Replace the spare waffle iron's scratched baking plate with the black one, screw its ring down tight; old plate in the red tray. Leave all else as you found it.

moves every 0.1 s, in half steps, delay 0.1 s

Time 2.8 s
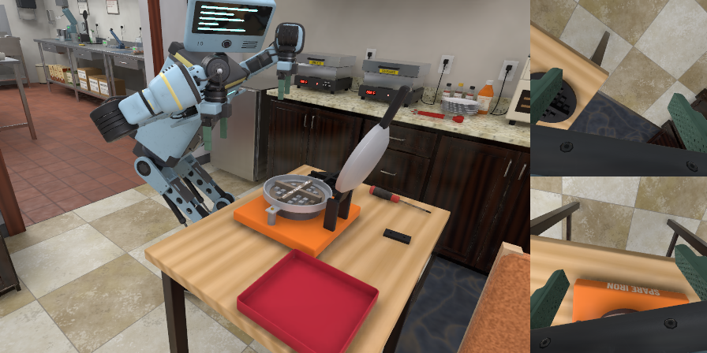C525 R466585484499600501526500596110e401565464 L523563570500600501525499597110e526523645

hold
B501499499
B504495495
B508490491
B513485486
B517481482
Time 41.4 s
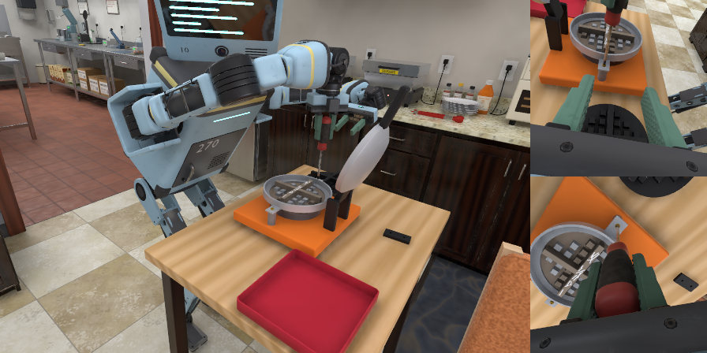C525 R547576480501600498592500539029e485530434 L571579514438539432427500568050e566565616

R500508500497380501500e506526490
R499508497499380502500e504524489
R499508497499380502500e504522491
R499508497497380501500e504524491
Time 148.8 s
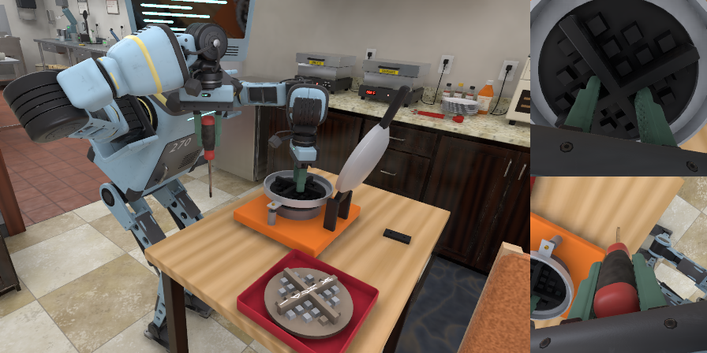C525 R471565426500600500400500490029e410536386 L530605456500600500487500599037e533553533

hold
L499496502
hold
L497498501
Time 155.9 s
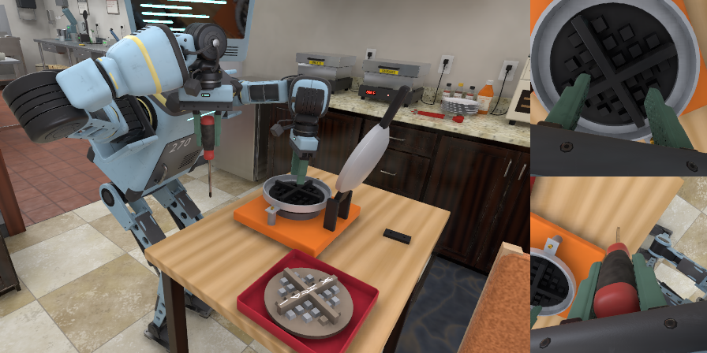C525 R471565426500600500400500490029e410537386 L528598459491599494480504598056e537551541

L478482528480476531500
L477480527479476533500
L478480528479474533500
L480480529481474533500
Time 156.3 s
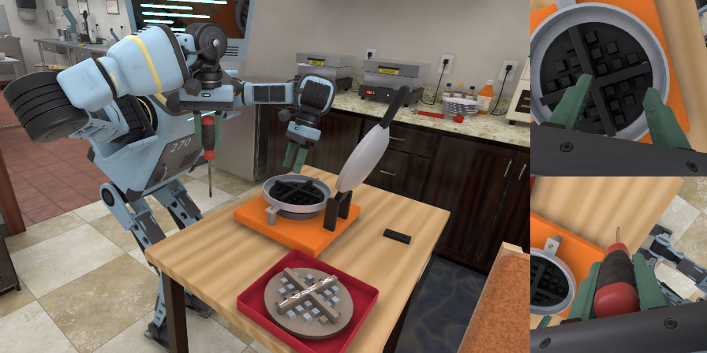C525 R471565426500600500400500490029e410537386 L523594465472592474460513591055e543558557

L480480529481474533500e514528574
R502500501500494500500 L481480527479474533497e510528579
R509500505500458500500 L481478527479474533500
R519500512500420500500 L482478530480476531500
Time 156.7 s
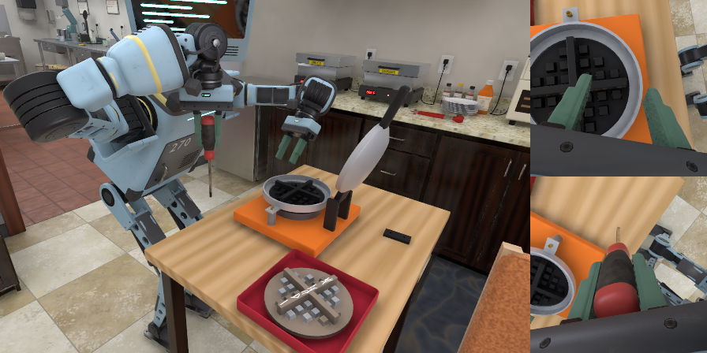C525 R471565426500600500401500489029e410537386 L519590471459580456442514580054e545562570

R536502522498404499500e547498507 L483476528480476531500
R554506533498400499500e563494514 L485478528479476533500
R569506544497400501500e582496521 L485478528479476533500
R577506551500400500500e593502527 L487480527480476529500
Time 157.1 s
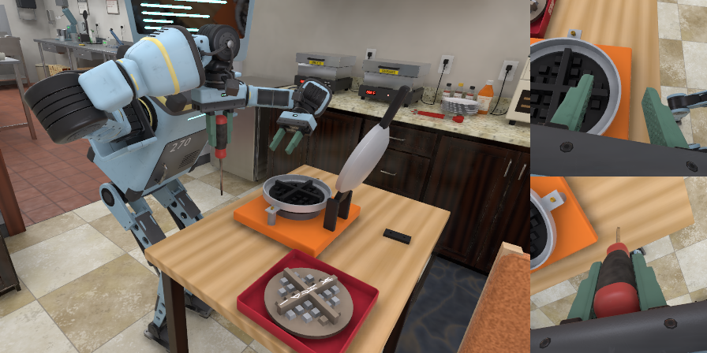C525 R481566432500600500436500423029e425537389 L515584478453558434423509563052e544572590

R572506547500400500500e580496531 L490482522484480524497
R560506538500400500500e559490529 L491484518486484520497
R541504527501400498500e540498519 L493490512491490514500
R526502516501408498500e530510511 L497494507495494509500
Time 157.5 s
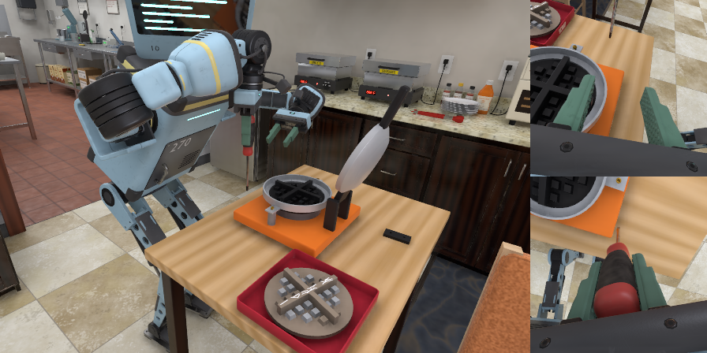C525 R495567441499600500507500400029e439536395 L513581482455542421414501550049e541575601

R512502507500442500500e515506506
R504500501500480500500e504502501
hold
hold
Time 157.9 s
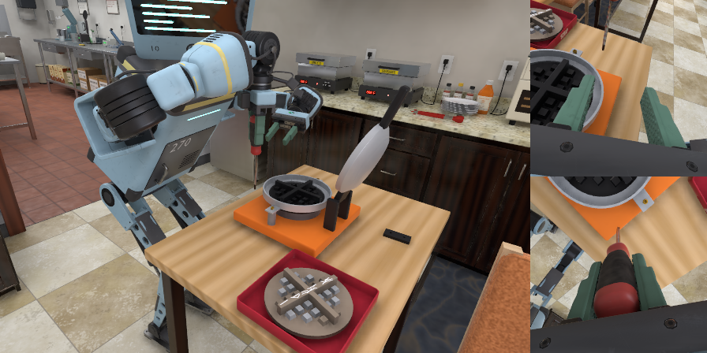C525 R498567443500600500541500409029e441537395 L513580483455539420413500549049e540576602

B501500499
B506505493
L500500500 B515512482
B526520471
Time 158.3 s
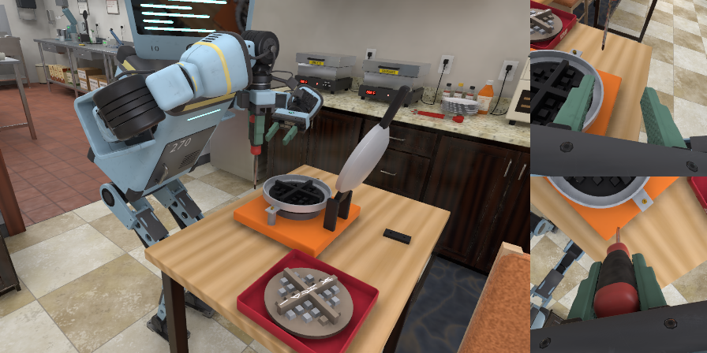C525 R498567442500600500539500408029e441537395 L513580482454540421414500550049e546576599

B533525463
B536527460
B534526462
B527521469
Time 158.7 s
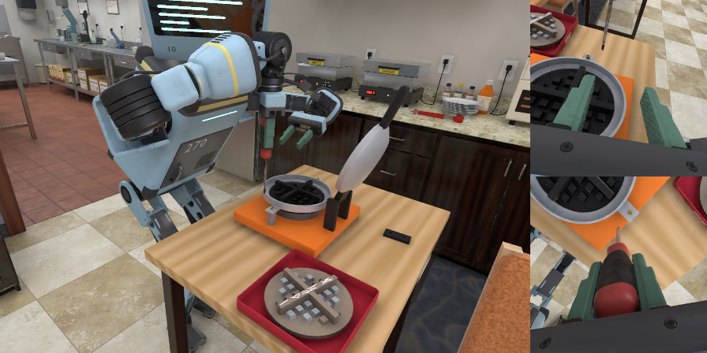C525 R505567437500600500530500405029e444537396 L525580475446539425419500558049e565576590

B517513480
hold
hold
hold
